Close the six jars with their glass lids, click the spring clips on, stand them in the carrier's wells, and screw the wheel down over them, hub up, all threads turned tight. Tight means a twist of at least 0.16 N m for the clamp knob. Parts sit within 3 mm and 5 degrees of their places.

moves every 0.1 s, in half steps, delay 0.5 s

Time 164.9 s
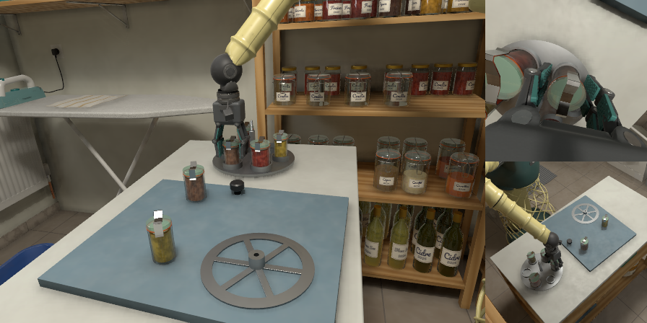C522 R489589491500600500404500528060e574447508

R494422476500496500500e527466494
R491430459501494499496e512468484
R485442441501494499500
R480460426500492500500
R476478412500488500500
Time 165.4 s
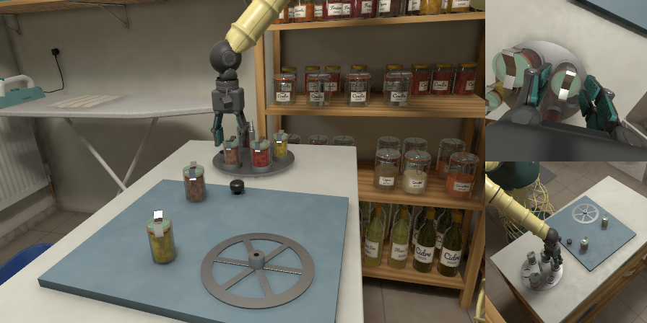C522 R489577490500600500404500528060e580440508

R473494404500488500500
R471502397499488499500e449498452
R473506395499486499500e449502452
R474508397500486500500e449502446
R473508395499488501500e450504445
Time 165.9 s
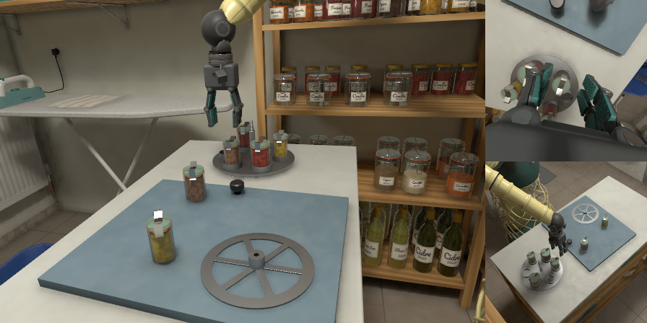C522 R485562476500600500402499522056e578432500

R471508394499488501500e451506443
R473508395499486501500e451508440
R473506395500486500500e453508439
R473508395500488500500
R473508395499488501500
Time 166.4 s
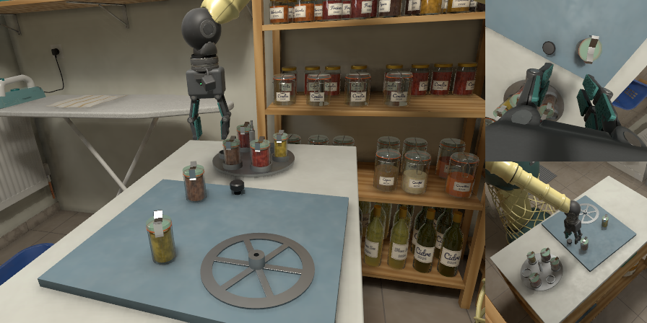C522 R478563448500600500400500509056e563432485

R474508397499486501500
R473506398499486501500
R473510401500488500500e461522441
R475510408500488500500
R478512419499490501500
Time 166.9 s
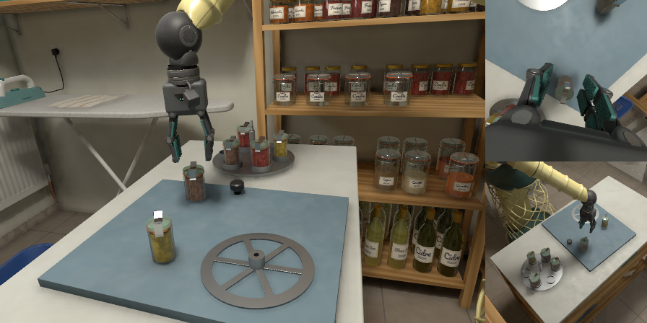C522 R470565419500600501400500497056e550434467

R483512434499492501500
R487510451499494501500
R492512466
R498510482499498501500
R498504493
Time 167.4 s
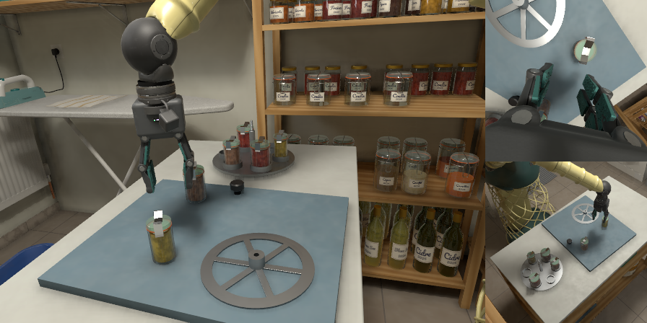C522 R463568393501600501401501485056e539439450

R499500499
hold
hold
R501500499
hold
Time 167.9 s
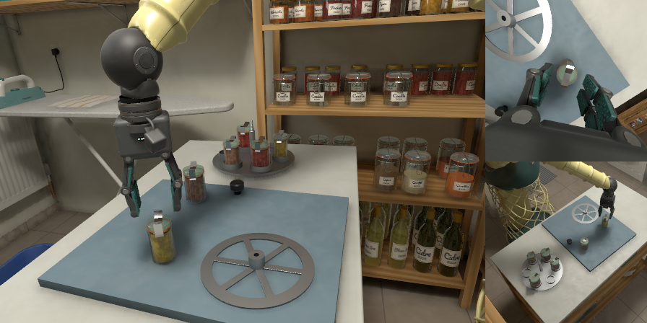C522 R460571383500600500402500481056e536442444

hold
R500500500
hold
hold
hold
hold
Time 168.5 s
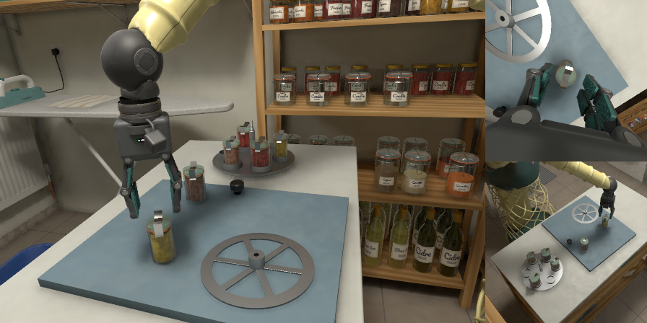C522 R460571382499600500402499481056e536442444

R500500500
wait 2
R501510499
R501522499
R501544499
R500560500
R500560500e480536495
R500546500500500500500
R500528500
R501514499500500500500
hold
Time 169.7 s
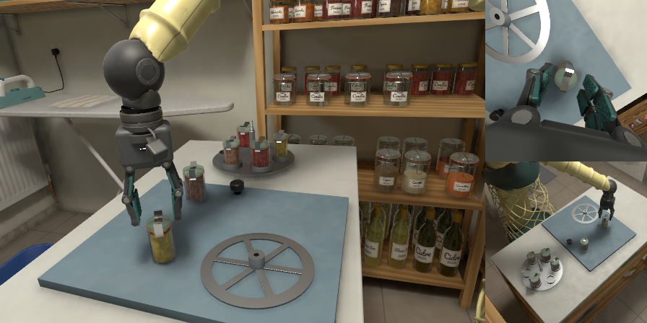C522 R461578382500600500402500481056e533447442

R500500500
R500498500500500500477
hold
hold
hold
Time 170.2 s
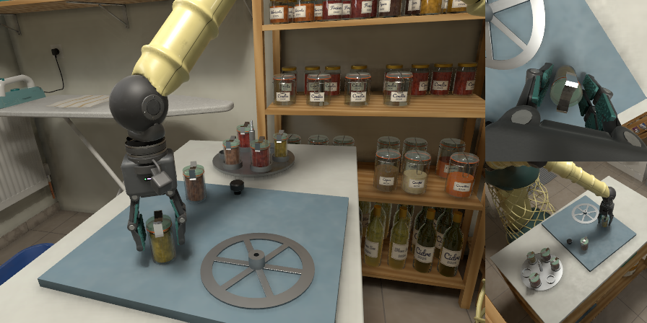C522 R460588382500600500402500481056e530452441

hold
R500496500
R500490500
R500474500
R500460500
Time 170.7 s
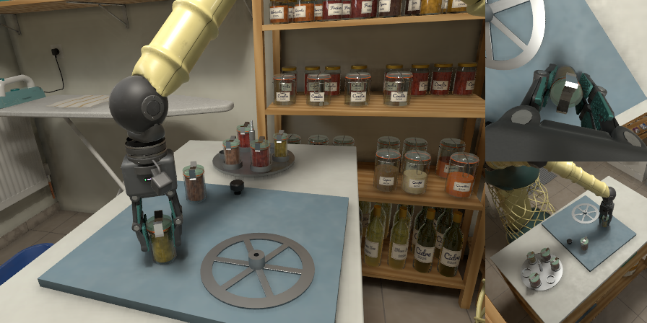C522 R460587382500600500402500481042e530452441

R501440501
R503426505
R504416517500502500500
R506416529500504500500e535458536
R508424545500504500500
R512436562501506499500
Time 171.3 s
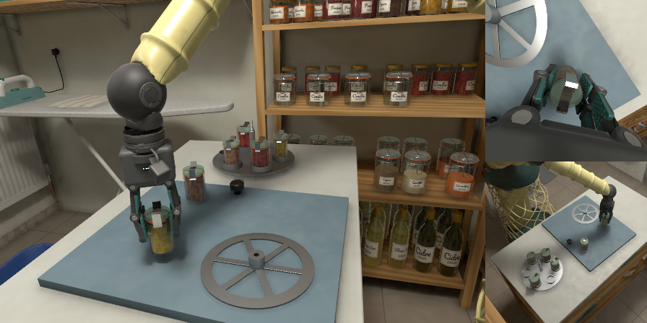C522 R460579382500600500402500481042e533447443

R514450577500508497500
R517464590499510499500
R519478602500512500500e541484571
R520486606501512499500
R518490607501510499500
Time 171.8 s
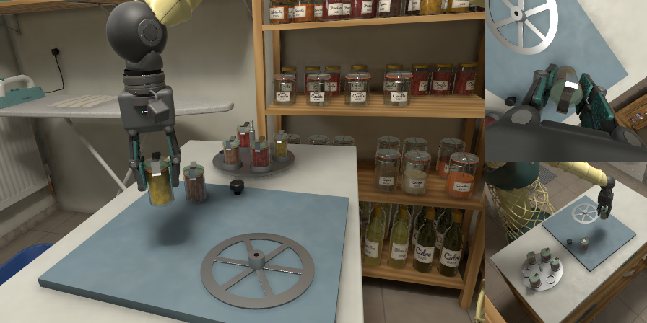C522 R462559393500600500401500484042e543435453

R520492604500510500500
R520492606501512501500e543498563
R520492606503512500500
R519492605501510499500
R519492605501512499500
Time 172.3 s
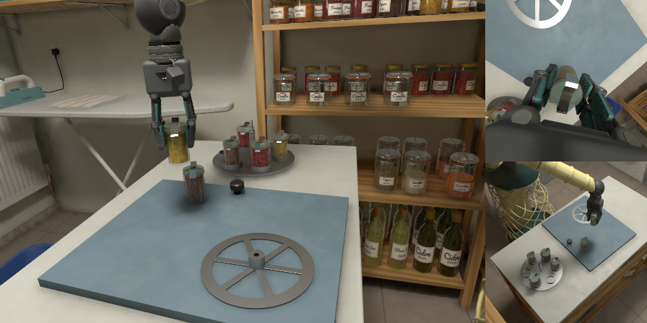C522 R467553420500600499400500494042e555430471

R520492606501512499500e544506558
R522492605500510500500
R519492605500510500500
R519492605503512500500
R520492604503512500500e544512547
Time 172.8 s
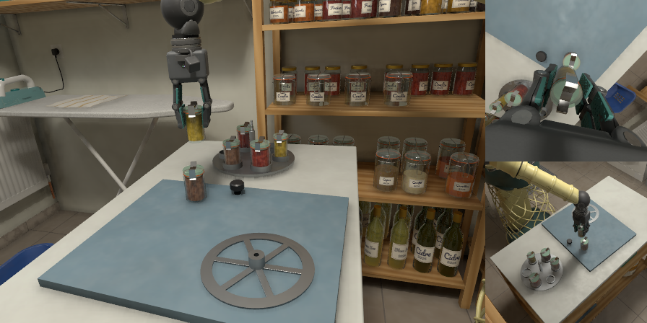C522 R472551449500600500400500506042e567430488

R520494604500512500500
R520504604500512500500
R519514600501510499500
R516528587503508500500
R514542574503508500500e512532529
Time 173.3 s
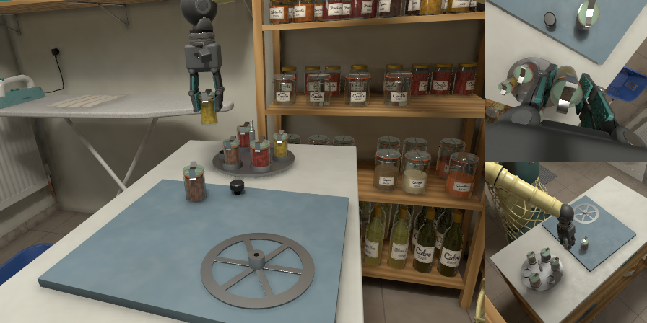C522 R478550479500600500401500516042e580433503

R512558559501506501500
R508566548500504500500
R506564529500504500500
R502556515
R502542507
